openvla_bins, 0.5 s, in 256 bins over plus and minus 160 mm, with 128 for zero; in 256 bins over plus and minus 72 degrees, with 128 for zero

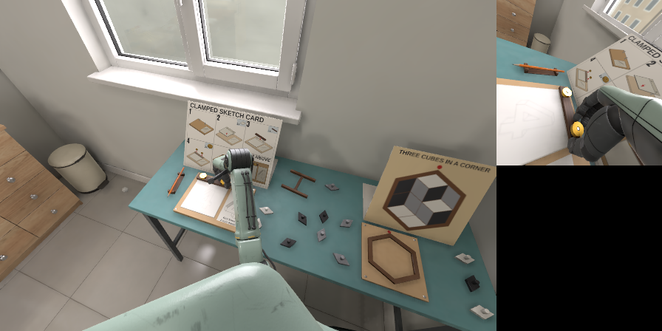R -102 65 881, 1 67 74, -48 -64 60, 34, tips 20 30 148, 31 82 150, 8 82 150, -13 49 79. Base. Head 68 48. Camera 1500, 0 -67 -74

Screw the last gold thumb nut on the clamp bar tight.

128 128 129 129 76 71 59 128 131 129 128 125 128 128 124 128 128 128 128 128 128 128 128 128
